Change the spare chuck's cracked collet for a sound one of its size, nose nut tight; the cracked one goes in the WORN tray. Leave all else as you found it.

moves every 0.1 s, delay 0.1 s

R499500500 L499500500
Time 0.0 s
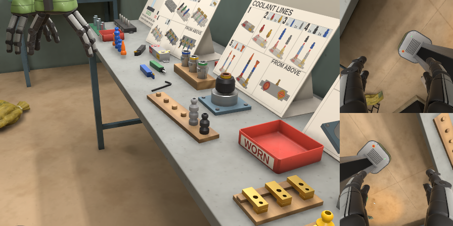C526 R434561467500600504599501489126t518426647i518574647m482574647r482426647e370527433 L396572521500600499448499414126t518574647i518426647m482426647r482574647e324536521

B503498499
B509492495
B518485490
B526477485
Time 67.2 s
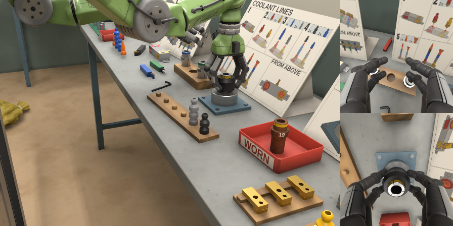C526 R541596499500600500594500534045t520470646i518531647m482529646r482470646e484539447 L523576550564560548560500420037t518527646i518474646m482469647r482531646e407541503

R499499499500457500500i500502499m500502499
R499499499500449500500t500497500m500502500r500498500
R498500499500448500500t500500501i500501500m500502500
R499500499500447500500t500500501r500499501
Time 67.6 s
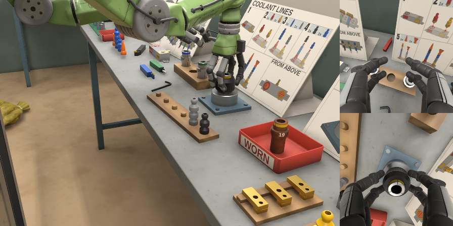C526 R541596499500600500563500578050t520467645i518533646m482532645r482468646e484538447 L523576550564560548560500420037t518527646i518474646m482469647r482531646e407541503

R499499499500447500500r500499500
R499499499500448500500
R499500499500447500500t499499500m500501501r500499500
R499499499500447500500i500501501
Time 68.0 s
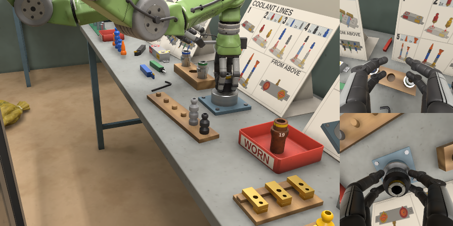C526 R541596499500600500497500600051t520467646i518533646m482533646r482467646e484538447 L523576550564560548560500420037t518527646i518474646m482469647r482531646e407541503

R499499499500448500500
R499499499500448500500
R499499499500447500500
R500499499500447500500
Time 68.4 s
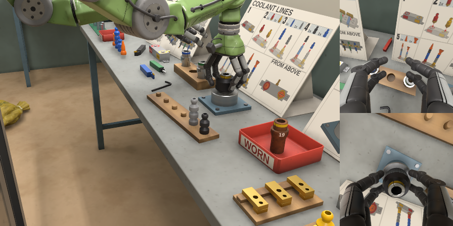C526 R541596499500600500420500560053t519466646i518535647m482534647r482466646e484537447 L523576550564560548560500420037t518527646i518474646m482469647r482531646e407541503

R500499499500447500500t500499501m500501500
R499499499500448500500
R499499500500448500500
R499500499500447500500
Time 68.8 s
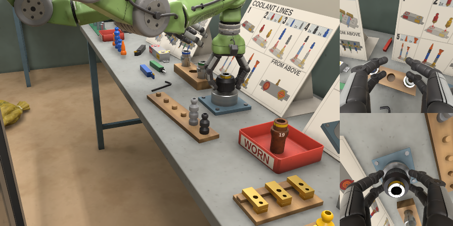C526 R541596499500600500401500484053t519465647i518535647m482534647r482466646e484535447 L523576550564560548560500420037t518527646i518474646m482469647r482531646e407541503

R499499499501447500500
R499499499501448500500
R499499499500448499500
R499499499500447499500
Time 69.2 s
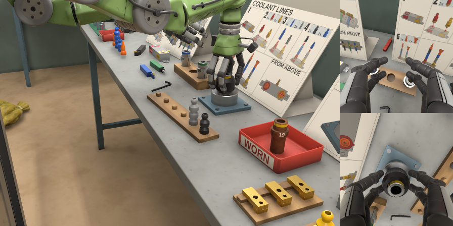C526 R541597499499600500443500418054t519465647i518535647m482535647r482466646e484534447 L523576550564560548560500420037t518527646i518474646m482469647r482531646e407541503

R499500499500447500500
R500499499500448500500
R499499499500451500500
R499499499500469500500
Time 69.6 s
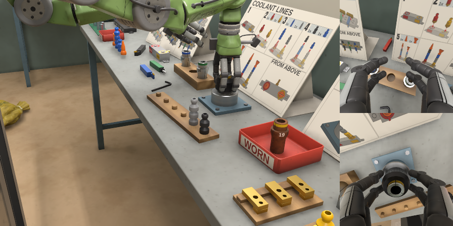C526 R541596499500600500519500402054t519465647i518535647m482535647r482466646e484532447 L523576550564560548560500420037t518527646i518474646m482469647r482531646e407541503

hold
hold
hold
R499500499500501500500t500506500i500494500m500494500r500505501
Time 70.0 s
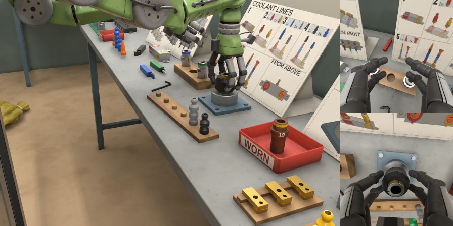C526 R541596499500600500545500410054t519465647i518535647m482535647r482466646e484532447 L523576550564560548560500420037t518527646i518474646m482469647r482531646e407541503

R499500499500502500500t500512500i500489500m500489500r500511501
R499499499500503500500t500505499i500493499m500493499r500507499
R499499499500506500500t500515495i500478493m500479494r500522493
R499499499500524500500t500528488i500462482m500463483r500538482
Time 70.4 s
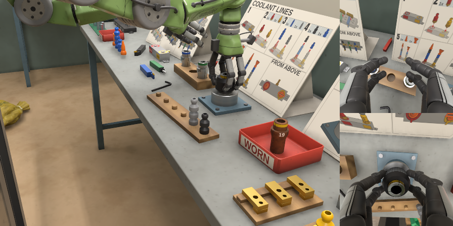C526 R541597499500600500541500409044t519470647i518530647m482529647r482471647e484532447 L523576551564560548560500420037t518527646i518474646m482469647r482531646e407541503

R500499499500543500500t499535484i500454475m500455476r500546475
R500498499500551499500t499533485m500457477r500545476
R500498498500553499500i500455477m500457478r500544477
R500498498500553500500
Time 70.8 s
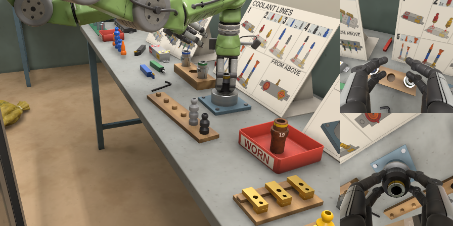C526 R541597499500600500479500402040t519472646i518528646m482526645r482473646e484533447 L523576551564560548560500420037t518527646i518474646m482469647r482531646e407541503

R500497498500553500500
R500497498500553499500
R500498498500553499500
R499498498500553500500
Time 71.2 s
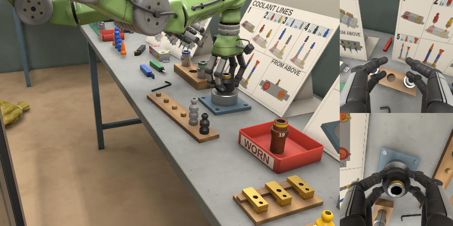C526 R541597499500600500415500447039t519472646i518528646m482526645r482473646e484535447 L523576551564560548560500420037t518527646i518474646m482469647r482531646e407541503

R499498498500553500500
R499498498500553500500
R499497497500553500500
R499498497500553500500
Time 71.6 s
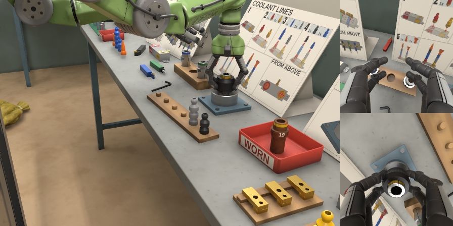C526 R541597499500600500403500525039t519472646i518528646m482526645r482473646e484536447 L523576551564560548560500420037t518527646i518474646m482469647r482531646e407541503

R499498498500553500500
R498498498500553500500
R498498498500553500500
R498498498499553500500
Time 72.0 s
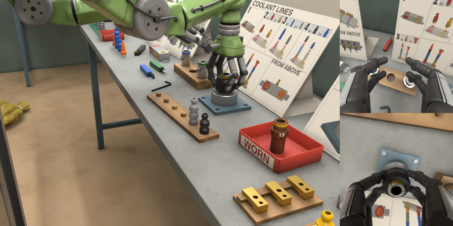C526 R541597499500600501442500581039t519473646i518528646m482527645r482473646e484537447 L523576551564560548560500420037t518527646i518474646m482469647r482531646e407541503

R498498498499553500500
R498498498500553500500
R498498498500553500500
R498498498500553500500
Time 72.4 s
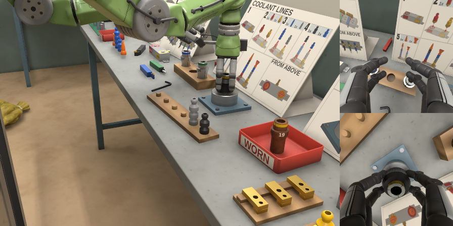C526 R542597499500600500519500598039t519473646i518528646m482527645r482473646e484538447 L523576551564560548560500420037t518527646i518474646m482469647r482531646e407541503

R498498498500553500500
R498498499500553500500
R498498499500549500500
R498497499500530500500
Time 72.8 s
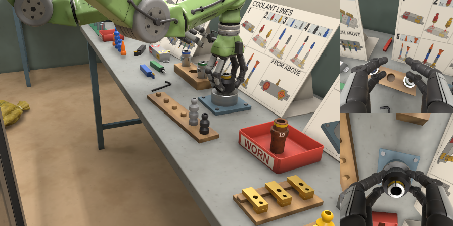C526 R541597499500600500584500554040t519473646i518528646m482527645r482473646e484539447 L523576550564560548560500420037t518527646i518474646m482469647r482531646e407541503

R499497499500511500500
hold
hold
hold
hold
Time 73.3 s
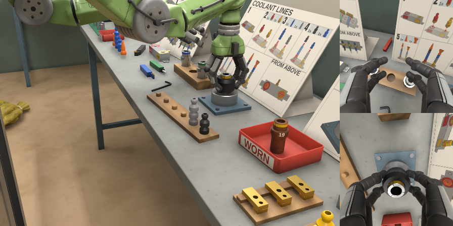C526 R541597499500600499596500530040t519473646i518528646m482527645r482473646e484539447 L523576550564560548560500420037t518527646i518474646m482469647r482531646e407541503

R499497499500498500500t499517495i500475492m500476492r500524492
R499497499500497500500t499500500i500499500m500499500r500501500
R498498499500497500500t500499500i500501500m500501500r500499500
Rt500499500i500501500m500501500r500499500
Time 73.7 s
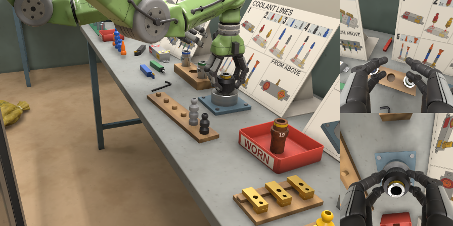C526 R541597499501600499595500532043t519471646i518529646m482528646r482472646e484539447 L523576550564560548560500420037t518527646i518474646m482469647r482531646e407541503

R499498499500498501500t500499500i500501500m500501500r500499500
R499499499500493501500t500498500i500501500m500501500r500498500
R499499499501476500500t500497500i500502500m500502500r500497500
R499499499501458500500t500497499i500502499m500502499
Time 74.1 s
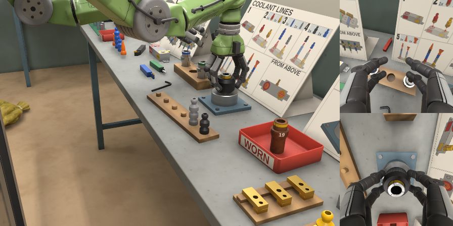C526 R541597499500600499591500542047t519469646i518532646m482530646r482469646e484539447 L523576550564560548560500420037t518527646i518474646m482469647r482531646e407541503

R499499499500450500500t500499499m500502499
R499500499500449500500m500501500
R499500499500448500500t500501500
R499499499500448500500t500499501i500501501m500501501r500499500
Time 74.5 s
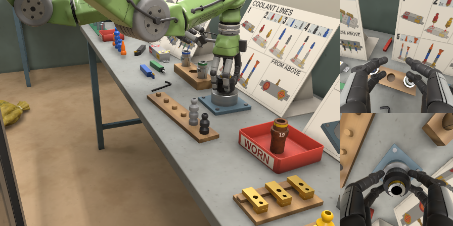C526 R541597499500600500538500592050t519467645i518533645m482532646r482468646e484538447 L523576550564560548560500420037t518527646i518474646m482469647r482531646e407541503

R499499499500449500500r500498500
R499499499500449500500t499499501m500501500
R499500499500448500500m500501500
R499499499500448500500t499499500
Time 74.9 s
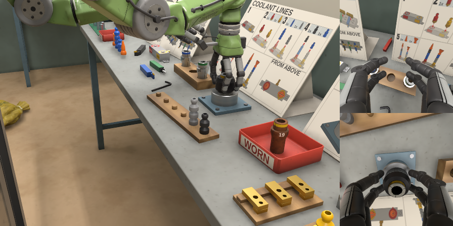C526 R541597499500600500471500596052t519466646i518534646m482533646r482466646e484538447 L523576550564560548560500420037t518527646i518474646m482469647r482531646e407541503

R499499499500449500500
R499499499500449500500
R499500499500448500500
R500499499500448500500
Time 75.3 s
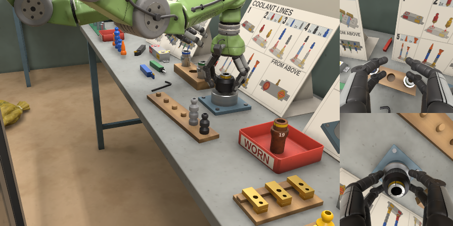C526 R541597499500600500412500547053t518465646i518534646m482534646r482466646e484537447 L523576550564560548560500420037t518527646i518474646m482469647r482531646e407541503

R499499499500449500500
R499499499501449500500
R499499499501448500500
R499499499500448499500
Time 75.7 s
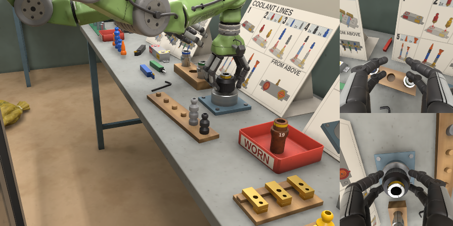C526 R541597499499600500408500461053t518465646i518534646m482534646r482466646e484535447 L523576550564560548560500420037t518527646i518474646m482469647r482531646e407541503

R499499499500449499500
R499499499500449500500
R499499499500448500500
R500499500500448500500
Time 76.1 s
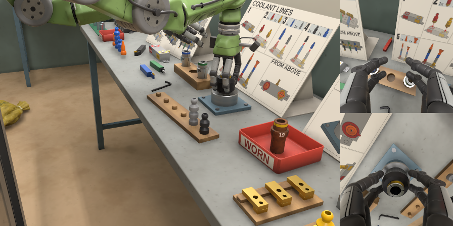C526 R541597499500600500462500407053t518465646i518534646m482534646r482466646e484534447 L523576550564560548560500420037t518527646i518474646m482469647r482531646e407541503

R499500499500449500500
R499499499500449500500
R499499499500449500500
R499499499500452500500
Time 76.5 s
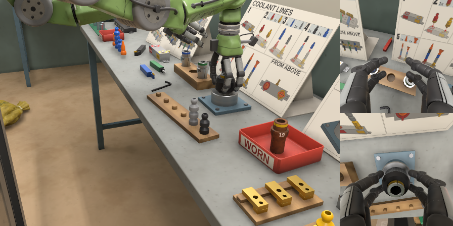C526 R541597499500600499538500408053t518465646i518534646m482534646r482466646e484532447 L523576550564560548560500420037t518527646i518474646m482469647r482531646e407541503

R499499499501470500500
hold
R500499499500499500500
hold
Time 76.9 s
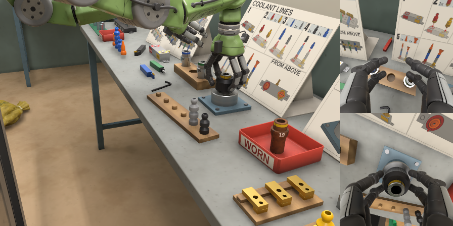C526 R541597499500600500569500428053t518465646i518534646m482534646r482466646e484531447 L523576550564560548560500420037t518527646i518474646m482469647r482531646e407541503

R499500499500500500500
Rt500502500i500497500m500498500r500502500
R499499499500501500500t500508500i500492500m500492500r500508500
R499499499500502500500t500512500i500489500m500489500r500511500
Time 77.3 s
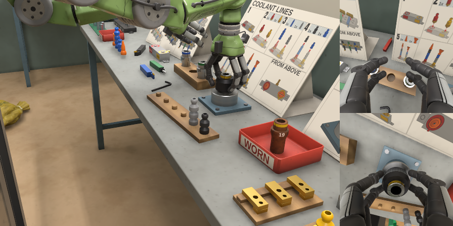C526 R541597499500600500569500428053t518465646i518534646m482534646r482466646e484531447 L523576550564560548560500420037t518527646i518474646m482469647r482531646e407541503

R499499499500503500500t500508499i500488498m500488498r500512498
R500499499500506500500t500519493i500471489m500473490r500528490
R500500499500523500500t500531486i500455477m500457478r500543478
R500499499500542500500t500533485i500454475m500456476r500545476
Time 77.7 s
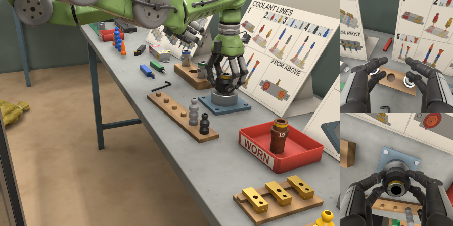C526 R541597499500600500565500424043t518470647i518529647m482528646r482472646e484531447 L523576550564560548560500420037t518527646i518474646m482469647r482531646e407541503

R500498499500551500500i500455476m500457478r500544477
R500498499500552499500
R500498499500551499500
R500498499500552500500
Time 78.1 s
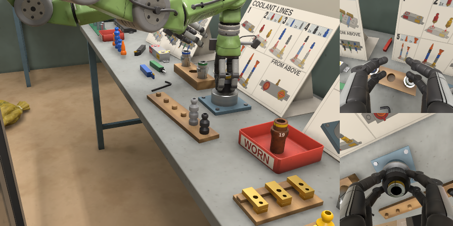C526 R541597499500600500491500400040t519472645i518528646m482526645r482473646e484533447 L523576551564560548560500420037t518527646i518474646m482469647r482531646e407541503

R500498498500552500500
R500498498500552500500
R500498498500552500500
R500498498500551500500
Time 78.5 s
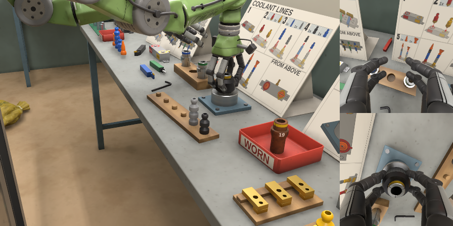C526 R541597499499600501423500437040t519472645i518528646m482526645r482473646e484535447 L523576551564560548560500420037t518527646i518474646m482469647r482531646e407541503

R499498498499551500500
R499498498499552500500
R499498497500552500500
R499498497500552500500
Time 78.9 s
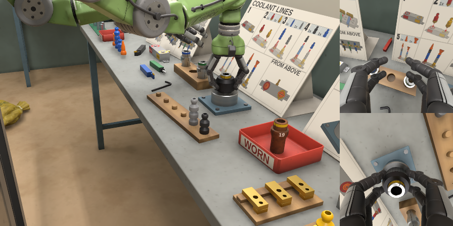C526 R541597499500600500400500500040t519472645i518528646m482526645r482473646e484536447 L523576551564560548560500420037t518527646i518474646m482469647r482531646e407541503

R499498497500552500500
R499498497500551500500
R498498497500551500500
R498498498500552500500
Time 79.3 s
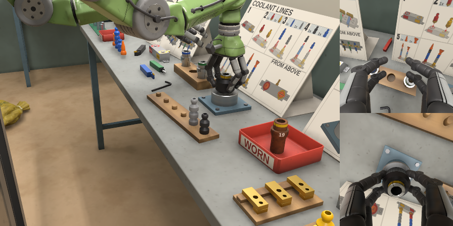C526 R542597499500600500436500577040t519472645i518528646m482527645r482473646e484537447 L523576551564560548560500420037t518527646i518474646m482469647r482531646e407541503

R498498498500552500500
R498498498500552500500
R498498498500552501500
R498498498500551501500
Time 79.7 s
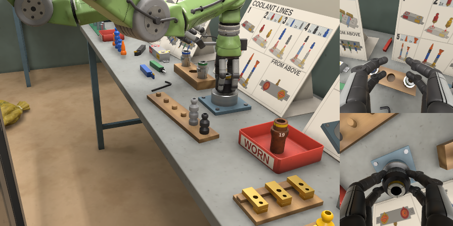C526 R542597499501600500500500600040t519472645i518528646m482527645r482473646e484538447 L523576550564560548560500420037t518527646i518474646m482469647r482531646e407541503

R498498498500547500500
R498498499500541500500
R498498499500534500500
R498498499500527500500
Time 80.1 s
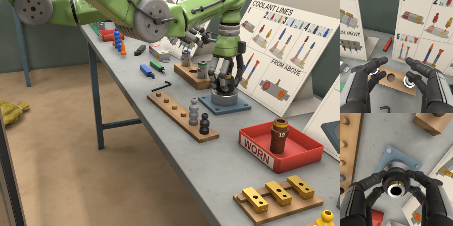C526 R542597499500600499565500576040t519472645i518528646m482526645r482473646e484539447 L523576550564560548560500420037t518527646i518474646m482469647r482531646e407541503

R498498499500517500500
hold
hold
R498498499500501500500t499524491i501465485m501466485r501534485
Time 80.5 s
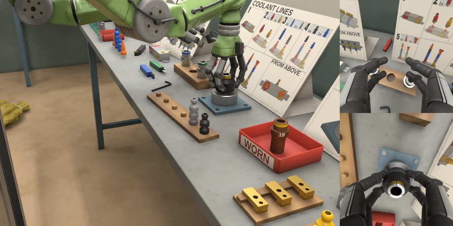C526 R541597499500600499581500559040t519472645i518528646m482527645r482473646e484539447 L523576550564560548560500420037t518527646i518474646m482469647r482531646e407541503

R498498499500500500500t500508498i500487497m500487497r500513497
Rt500499500i500500501m500500501r500500501
R498498499501500500500t500499500i500501500m500501500r500499500
Rt500498500i500501500m500501500r500498500
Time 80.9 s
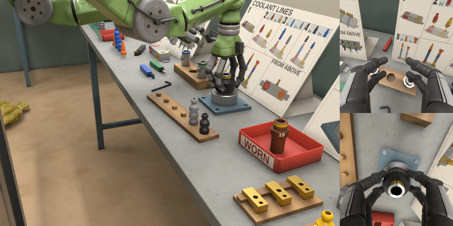C526 R541597499500600500580500560043t519471646i518530647m482529646r482472646e484539447 L523576550564560548560500420037t518527646i518474646m482469647r482531646e407541503

R499498499500500500500t500498500i500501499m500501499r500498499
R499488499t500494500i500505499m500505499r500494499
R499477499t500489501i500512500m500512500r500486500
R499467499500501500500t500487501i500515500m500516501r500485501
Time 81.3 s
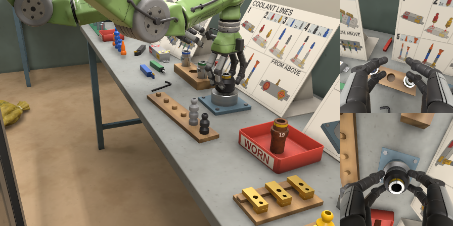C526 R541593499501600500580500561051t519467646i518533646m482533646r482468646e484539447 L523576550564560548560500420037t518527646i518474646m482469647r482531646e407541503

R498461498i500511501m500511501
R491462491500502501500i500505500
R481468483
R473480476499501500500t499499500
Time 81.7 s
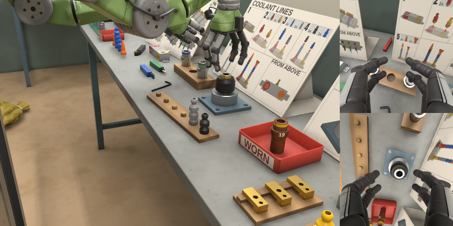C526 R540580497501600501581499559074t519456647i518545647m482545647r482455647e484536447 L523576550564560548560500420037t518527646i518474646m482469647r482531646e407541503

R468492472499502500500
R470498474
R476499479
R487500488
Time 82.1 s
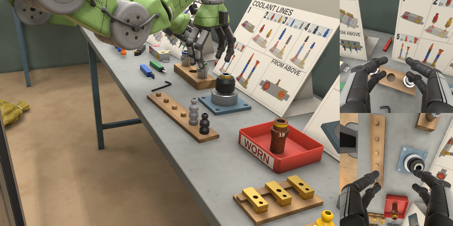C526 R527574485501600501582498557075t518455647i518545646m482545647r482455647e474540438 L523576550564560548559500420037t518527646i518474646m482469647r482531646e407541503

R496501496
hold
hold
hold
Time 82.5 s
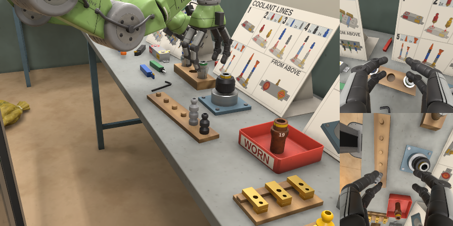C526 R525574484501600500582500557075t518455647i518545646m482545647r482455647e471540435 L523576550564560548560500420037t518527646i518474646m482469647r482531646e408541503

Re498485498
R497499498
hold
hold
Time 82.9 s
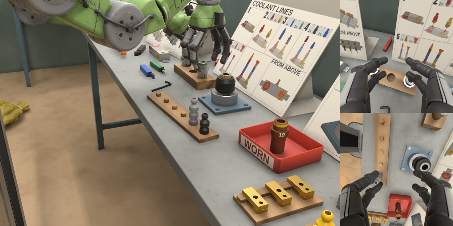C526 R524574483500600500582500557075t518455647i518545646m482545647r482455647e471540435 L523576550564560548560500420037t518527646i518474646m482469647r482531646e407541503

hold
hold
hold
hold
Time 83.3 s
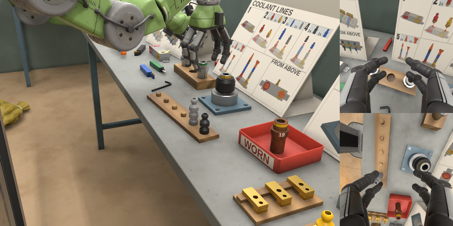C526 R524574484500600500582500557075t518455647i518545646m482545647r482455647e471540435 L523576550564560548560500420037t518527646i518474646m482469647r482531646e408541503

hold
hold
hold
hold
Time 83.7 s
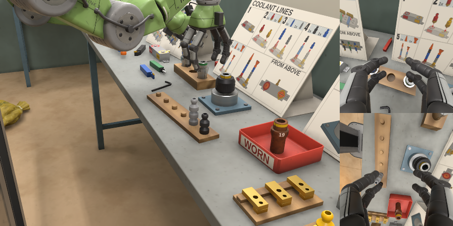C526 R524574483500600500582500557075t518455647i518545646m482545647r482455647e471540435 L523576550564560548560500420037t518527646i518474646m482469647r482531646e407541503

hold
hold
hold
hold
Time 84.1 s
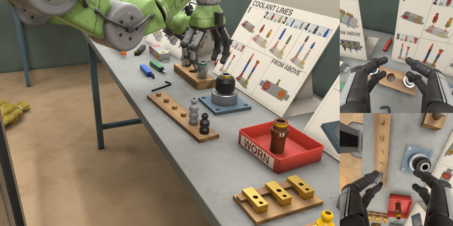C526 R524574483500600500582500557075t518455647i518545646m482545647r482455647e471540435 L523576550564560548560500420037t518527646i518474646m482469647r482531646e407541503

done
